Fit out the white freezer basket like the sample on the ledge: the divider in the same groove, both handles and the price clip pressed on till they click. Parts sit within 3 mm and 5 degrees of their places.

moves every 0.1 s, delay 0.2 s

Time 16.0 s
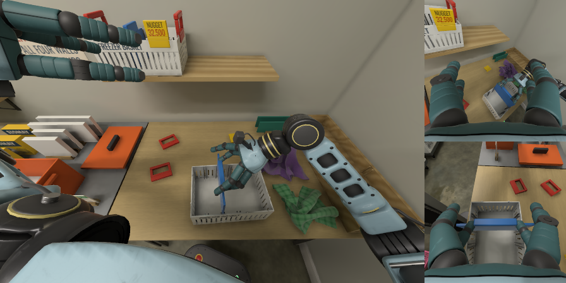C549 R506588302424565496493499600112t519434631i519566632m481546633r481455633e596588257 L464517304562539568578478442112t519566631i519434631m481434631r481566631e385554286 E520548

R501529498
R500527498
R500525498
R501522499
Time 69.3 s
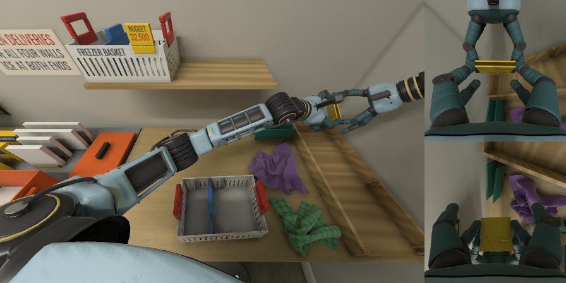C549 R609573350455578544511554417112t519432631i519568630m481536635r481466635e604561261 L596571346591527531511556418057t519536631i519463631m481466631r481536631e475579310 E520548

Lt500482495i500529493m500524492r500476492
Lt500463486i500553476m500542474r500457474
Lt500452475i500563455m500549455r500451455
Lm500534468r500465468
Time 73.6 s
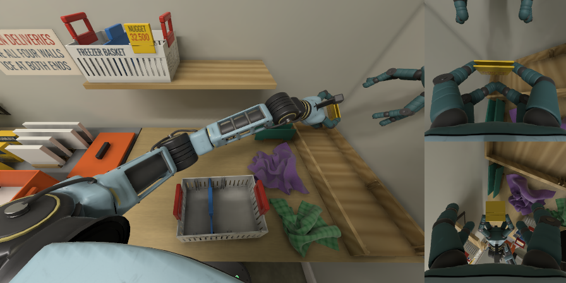C549 R619556340455578544511554416112t519432631i519568630m481547631r481453631e608550259 L596571346591527531511556418051t518532630i519464631m481496623r481505624e475579310 E520548

B452479499
B447477499
B447477499
B451479499
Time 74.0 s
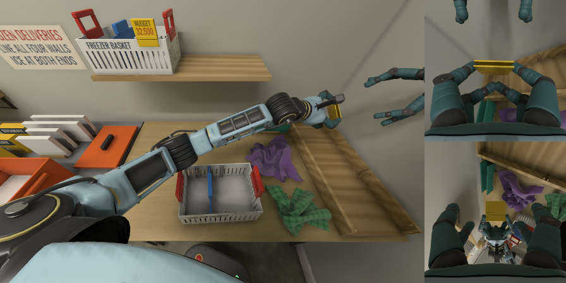C549 R619555339455578544511554417112t519432631i519568630m481547631r481453631e608550258 L596570346591527531511556418051t518532630i519464631m481496623r481505624e475579310 E520548

B458483499
B469487499
B483493499
hold
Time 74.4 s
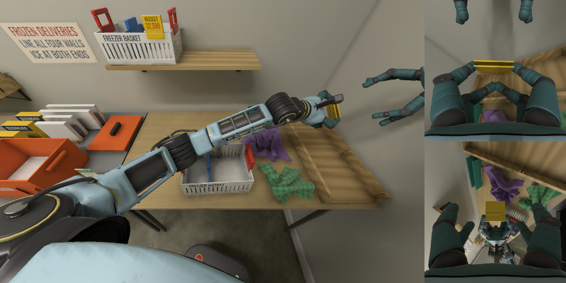C548 R619556341455578544511554417112t519432631i519568630m481547631r481453631e607550260 L596570347591527531511556418051t518532630i519464631m481496623r481505624e475579312 E520548

L499501504
hold
R499498497
hold
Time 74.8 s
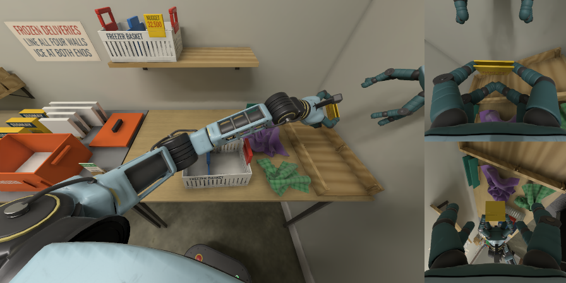C549 R619556341455578544511554416112t519432631i519568630m481547631r481453631e607550260 L596571347591527531512556418051t518532630i519464631m481496623r481505624e475578311 E520548

hold
hold
hold
hold
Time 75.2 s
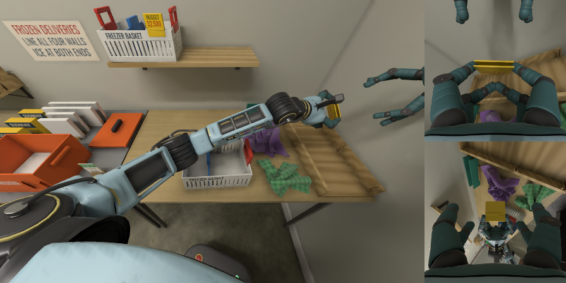C549 R619555340455578544511554417112t519432631i519568630m481547631r481453631e608550259 L597570347591527531511556418051t518532630i519464631m481496623r481505624e475579311 E520548

hold
hold
hold
L490501495495496501500
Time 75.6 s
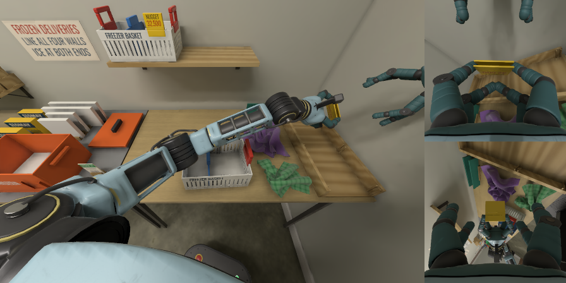C549 R619556340455578544511554417112t519432631i519568630m481547631r481453631e608550259 L597571347591527531511556418051t518532630i519464631m481496623r481505624e475578310 E520548

L480501490488492503500
L466498485480487506500
L456493482474484508500
L449489479471482510500
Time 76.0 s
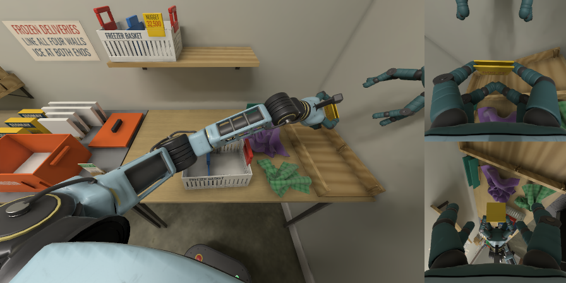C549 R619556340455578544511554417112t519432631i519568630m481547631r481453631e607550259 L594571345589530533514551415051t518532630i519464631m481496623r481505624e474580310 E520548

L445488477470480511500
L444491476471477512500
L444496474473474512500e495488508
L444503472477471512500e490481513
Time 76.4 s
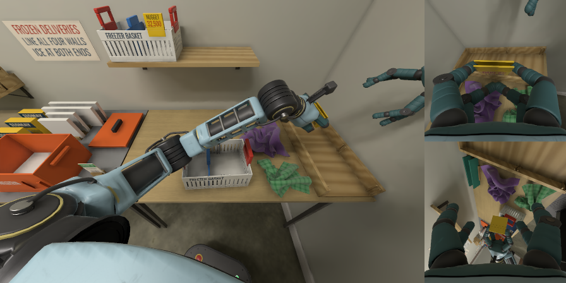C549 R619556340455578544511554417112t519432631i519568630m481547631r481453631e608550259 L578569339578551537528524407051t518532630i519464631m481496623r481505624e470582311 E520548

L445509471480469512500e485476516
L447518470484466510500e484476515
L449524470487464508500e486477512
L453531470492462506500t501454477i499564451e489480510
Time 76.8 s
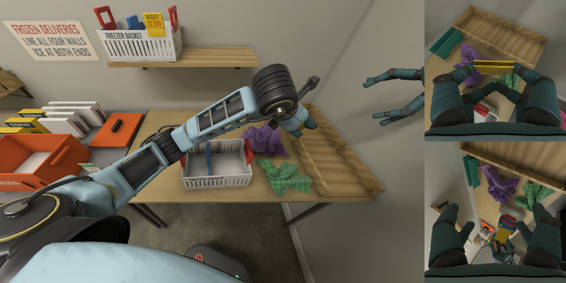C549 R619556340455578544511554417112t519432631i519568630m481547631r481453631e608550259 L558570329557571541556503417051t518532630i519464631m481496623r481505624e466577315 E520548

L456536470495461504500i499564451e494482507
L459541471498461502500i499564451e497477507
L462543473500461500500i499564451e501467507
L466543477502464498500i499564450e506464505
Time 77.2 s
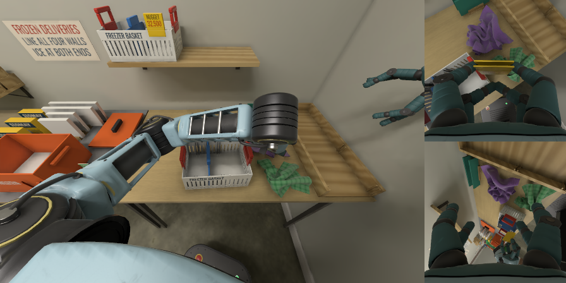C549 R619556340455578544511554417112t519432631i519568630m481547631r481453631e608550259 L541580319531579552586499449051t519532630i519464631m481496623r481505624e462570319 E520548

L471540481504468497500e511468502
L478534486504474497500e513480499
L485527491503481497500e511490498
L491516495501489498500e507496498
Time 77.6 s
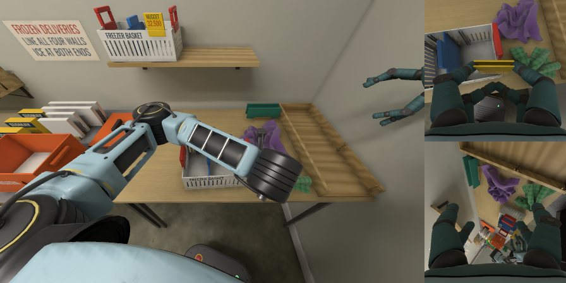C549 R619555340455578544511554417112t519432631i519568630m481547631r481453631e608550259 L529595311508578562599497490051t520532630i519464631m481496623r481505624e463559321 E520548

hold
L497502499500499500500
L499500499
hold
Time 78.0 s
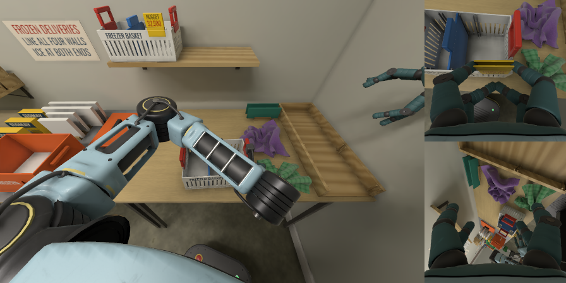C549 R619555340455578544511554417112t519432631i519568630m481547631r481453631e608550259 L525602309499576565600494508051t520532630i519464631m481496623r481505624e466557320 E520548

hold
L498500500498501500500
L497502501497502500500e494493502
Le493493503
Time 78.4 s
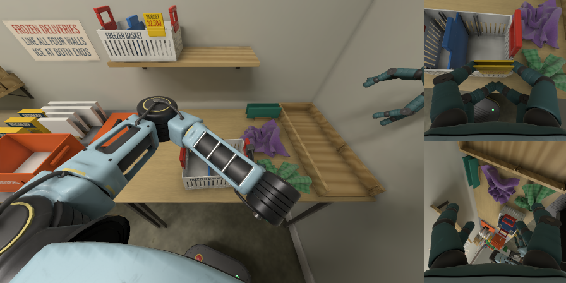C549 R619555340455578544511554417112t519432631i519568630m481547631r481453631e608550259 L525603309499576565600494508051t520532630i519464631m481496623r481505624e466557320 E520548

hold
hold
L499499499500501500500
hold
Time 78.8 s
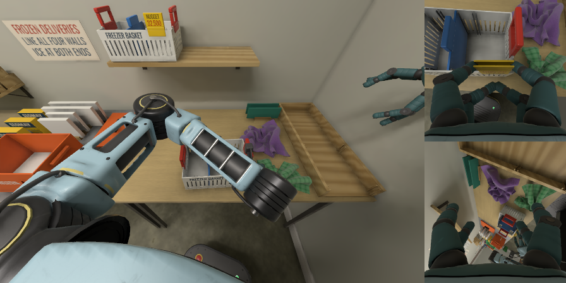C549 R619555340455578544511554417112t519432631i519568630m481547631r481453631e608550259 L525603309500577563600495506051t520532630i519464631m481496623r481505624e465555321 E520548

hold
L499499500496500500500
L499499500493500500500e493496502
L499499500492500500500e493491502
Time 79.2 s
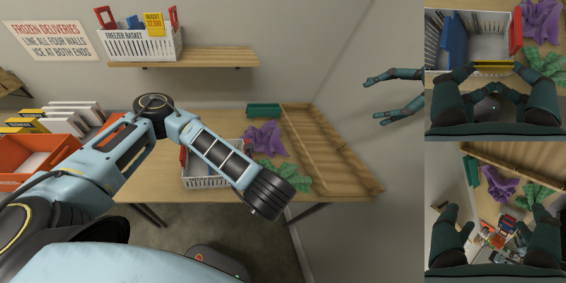C549 R619555340455578544511554417112t519432631i519568630m481547631r481453631e608550259 L525603309501577563600495505051t520532630i519464631m481496623r481505624e464555321 E520548

L498499500493500500500
L498499499
hold
hold
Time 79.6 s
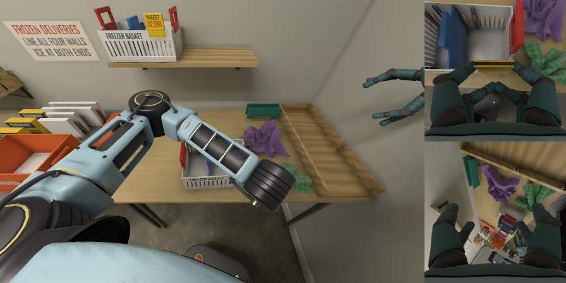C549 R619556340455578544511554417112t519432631i519568630m481547631r481453631e608550259 L525603309501582557600496506051t520532630i519464631m481496623r481505624e462553321 E520548

hold
Le500494501
L498501499
L498502499e500489500
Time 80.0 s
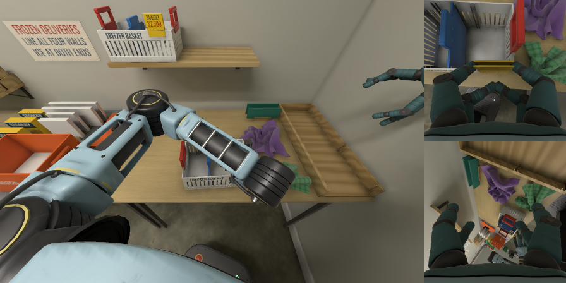C549 R619556340455578544511554417112t519432631i519568630m481547631r481453631e608550259 L525603309501583555600496506051t520532630i519464631m481496623r481505624e462553322 E520548

L499504499e500491500
L499505499e502490499
L499505499e502492499
L499505499e502492499
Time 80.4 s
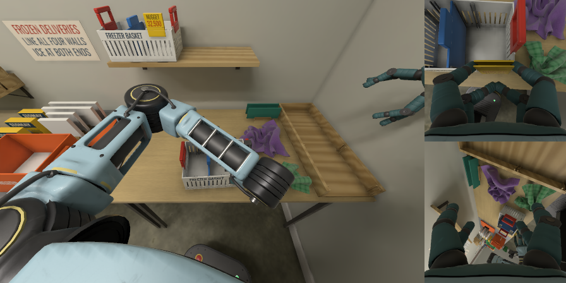C549 R619555340455578544511554417112t519432631i519568630m481547631r481453631e608549259 L525604309501583555600496506051t520532630i519464631m481496623r481505624e462549321 E520548

L499506499e502493499
L499508500e500495500
L499499501e499502500
L499499501
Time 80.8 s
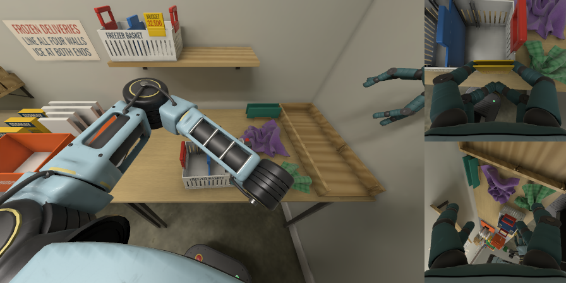C549 R619555340455578544511554417112t519432631i519568630m481547631r481453631e608550260 L525605309501583556600495506051t520532630i519464631m481496623r481505624e463546322 E520548

Lt498453475i500565452
hold
hold
hold
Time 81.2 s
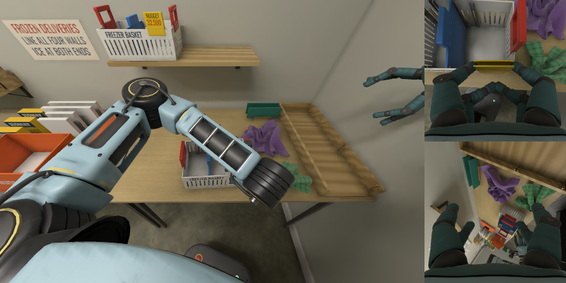C549 R619555340455578544511554417112t519432631i519568630m481547631r481453631e607549259 L525604309501583556600495506051t519532630i519464631m481496623r481505624e463546321 E520548

L498499500
L498498500e499492500
L498496500e500488499
L498495499e501486498
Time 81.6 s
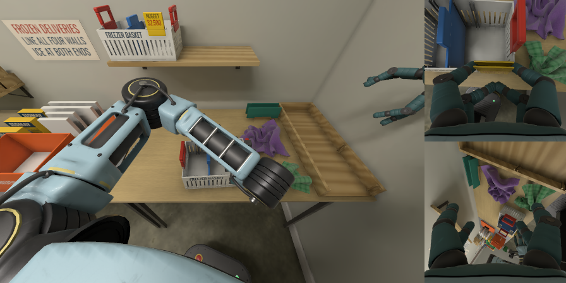C549 R619555340455578544511554417112t519432631i519568630m481547631r481453631e607549259 L525604309501583556600495506051t517531630i519464631m481496623r481505624e463546321 E520548

hold
L499497499
hold
hold
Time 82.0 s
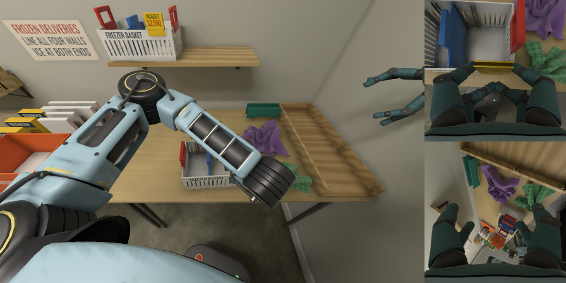C549 R619555340455578544511554417112t519432631i519568630m481547631r481453631e608549259 L525603309501583555600496506051t517531630i519464631m481496623r481505624e463542321 E520548

Lt502453475i499565452
R496500499t500507501i500492501 Li499565452
R483502500501497501500t500514501i500486501 L499494501500499497500i498565452
R467505501501494503500t500513500 L498487503500497493500t499453475i498565452
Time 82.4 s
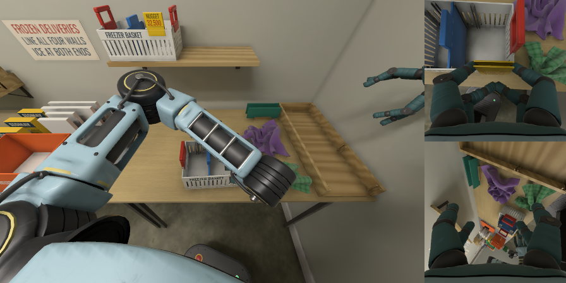C549 R619555340455578544511554417112t519432631i519567630m481547631r481453631e608549259 L525603309501583555600496506051t518531630i519464631m481496623r481505624e463542321 E520548

R451509503503491504500t500510500i500489500 L498479510501491484500i498565452
R441511505504489505500t500507500 L497474516501485475500i498565452
R438513505504487506500t500511501i500482501m500480499r500520499 L497472522500479467500i498565452
R439513505503486506500t500503500i500497500m500500499r500501500 L496473526499476462500t501453475i498565452
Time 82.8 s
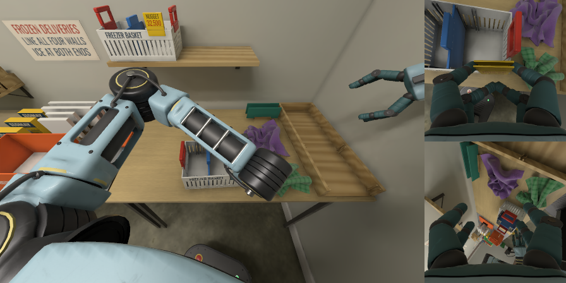C549 R608557341450575543516556419090t519447631i519553632m481547631r481453631e607555260 L525598311507583556598484512051t518531630i519464631m481496623r481505624e459541321 E520548

R442513505503487507500t500501500i500499500m500499500r500501500 L497476529498475460500i498565452
R444513506502487508500t500499499i500503499m500509500r500491500 L497479531497475459500i498565452
R443513505502488508500 L498481534496476459500i498565452
R442513504501488509500 L499483535495476459500i498565452
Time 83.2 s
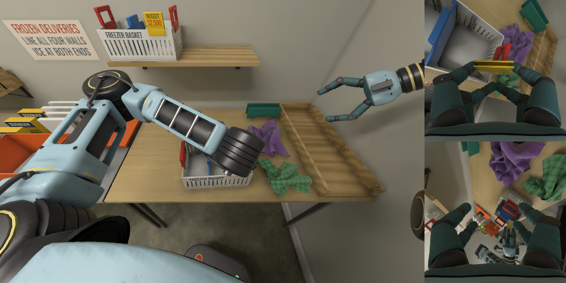C549 R587562343439570537524561424078t519452632i519547632m481543631r481458631e603565262 L525589321527576559574444538051t518531630i519464631m481496623r481505624e444543323 E520548

R439512504500489509500e479516509 L500485537494477459500i498565452
R437511504500489509500e477515509 L502485537493479458500i498565452
R437510503501490509500e477515509 L503486536492481459500i497565452
R439510502501491509500 L504486533491484462500i497565452
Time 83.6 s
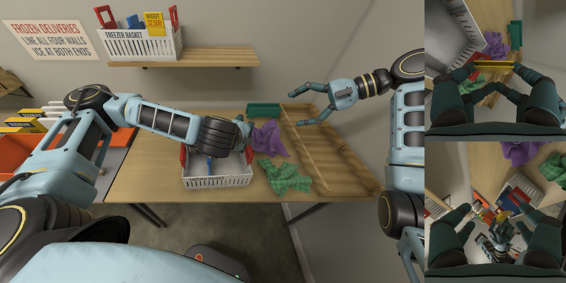C549 R566567345427563528528564428078t519453631i519547631m481546631r481454631e596572265 L526583334544562565525422558051t519531630i519464631m481496623r481505624e430550321 E520548

R448508502501493508500 L504487527492488468500i497565452e484516493
R459506501501494506500 L503489521493492475500i497565452e487511494
R475503500 L502493511495496484500i497565452e492506496
L501496504498498492500i497565452e496504498
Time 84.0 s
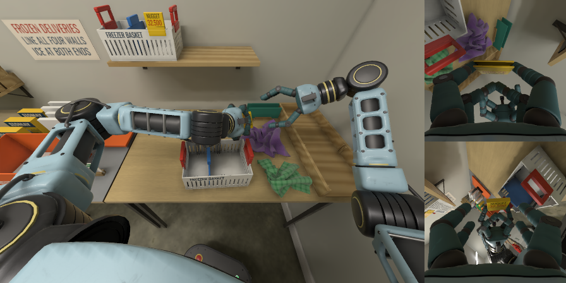C549 R546570346419555520529567432078t519453631i519547631m481547631r481453631e589578268 L527578345556547568479428567051t519531630i519464631m481496623r481505624e422557319 E520548

R497500498 Li497565452e499500500
Li497565452
L500500499i497565452
Li497565452
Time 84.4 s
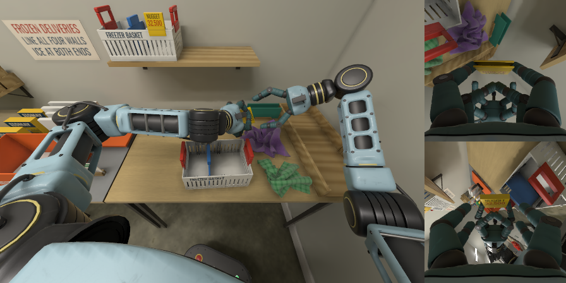C549 R541570347417553519529568433078t519453631i519547631m481547631r481453631e586579269 L528576348559543568470433568051t519531630i519464631m481496623r481505624e420558318 E520548

Li497565452
Li497565452
R501500499 L501500498i497565452
R502500499 Li497565452
Li497565452
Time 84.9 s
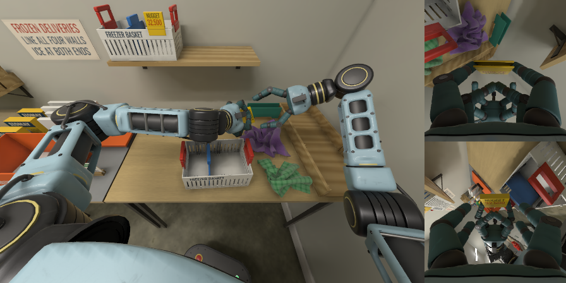C549 R541570347417553519529568433078t519453631i519547631m481547631r481453631e586579269 L528576348559543568470433568051t519531630i519464631m481496623r481505624e420558318 E520548

Li496565452
Li496565452
Li496565452
Li496565452
Lt500481498i497544484m500507499r500492499
Lt500484501i500518500m500475507r500525507
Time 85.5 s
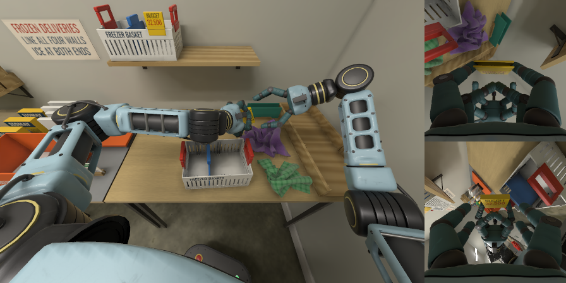C549 R542570347417553519529568433078t519453631i519547631m481547631r481453631e586579269 L528576347559543568470433568051t519531630i519464631m481496623r481505624e420558318 E520548

Lt500483501m500475507r500525507
Li500515500m500474506r500526506
Lt500486499i500521498m500473502r500527502
Lt500488499i500523498m500473500r500527499
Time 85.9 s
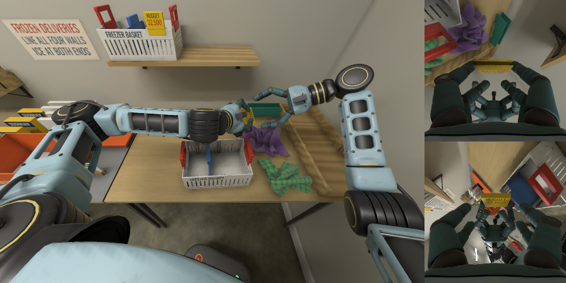C549 R542570347417553519529568433078t519453631i519547631m481547631r481453631e586579269 L528576347559543568471433568054t519530633i519460633m481478630r481523631e420558318 E520548

Lt500488500i500523499m500476499r500525498
Lt500486500i500521499m500482499r500519498
Li500519500m500487499r500513499
Lm500489499r500510499
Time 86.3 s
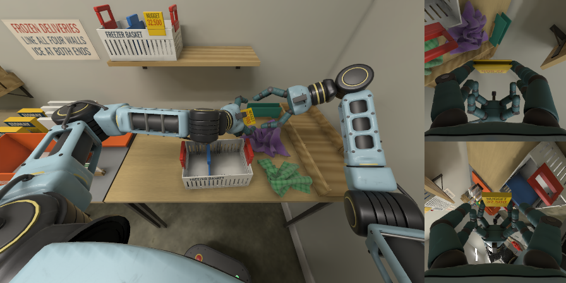C549 R542570347417553519529568433078t519453631i519547631m481547631r481453631e586579269 L528576347559543568471433568054t519531635i519461634m481450631r481551631e420558318 E520548

hold
hold
hold
Lm500497501r500503501
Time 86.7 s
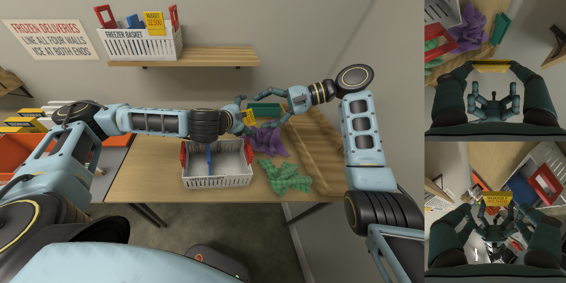C549 R542570347417553519529568433078t519453631i519547631m481547631r481453631e586579269 L528576347559543568471433568054t519529636i519459635m481438630r481563630e420558318 E520548

Lt500486499i500520500m500491498r500510498
Li500519500m500488496r500512496
Lm500487495r500514494
Lt500486499m500489495
Li500520500
Lt500486499
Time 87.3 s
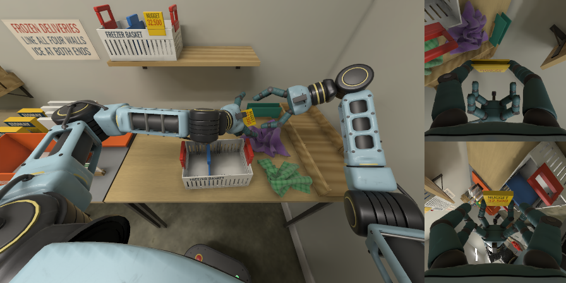C549 R542570347417553519529568433078t519453631i519547631m481547631r481453631e586579269 L528576347559543568471433568054t519527637i519457635m481427627r481574627e420558318 E520548

Lt500486499i500520501m500498499
hold
hold
hold
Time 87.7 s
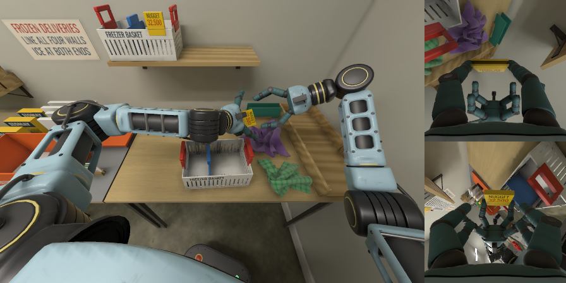C549 R542570347417553519529568433078t519453631i519547631m481547631r481453631e586579269 L528576348559543568471433568054t519526638i519456636m481420624r481580624e420558318 E520548

R496510502498497503500t500503500i500496500m500496500r500504500
R490520506495495506500t500509500i500486500m500486500r500514500
R486522506495496506500t500504500i500494500m500494500r500506500
R484516504t500498500i500503500m500503500r500497500
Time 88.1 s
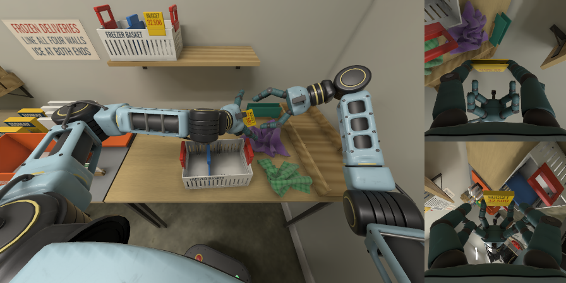C549 R541572347416552517529568433075t519454631i519545631m481545631r481455631e585579270 L528576348559543568471433568054t519526638i519456636m481419624r481580624e420558318 E520548

R489508501
R494503499
hold
hold
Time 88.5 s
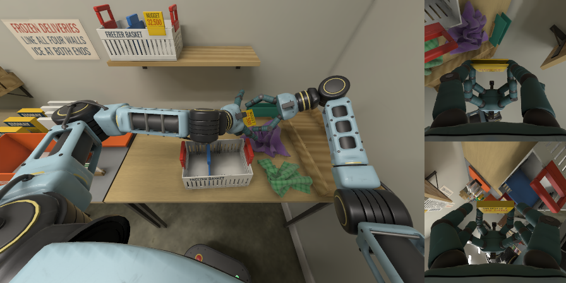C549 R536577349414549512528567431074t519455631i519544631m481544632r481456632e582579271 L528576347559543568470433568054t519526638i519456636m481419624r481580624e420558318 E520548

hold
R498500498500499500500t500512500i500489500m500489500r500511500
R497501498
R497501498t500512500i500489500m500489500r500511500
Rt500512500i500489500m500489500r500511500
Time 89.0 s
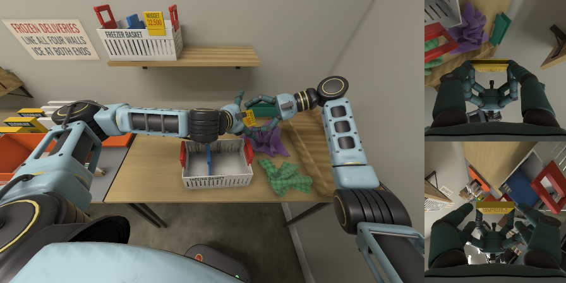C549 R536578349414549512528567431067t519459631i519542632m481542632r481458632e581580271 L528576347559543568471433568054t519526638i519456636m481419624r481580624e420558318 E520548

Rt500499500i500501500m500488500r500512500
Rm500487499r500513499
Rt500509498i500486498m500488497r500512497
Rt500530491i500458485m500465483r500535483
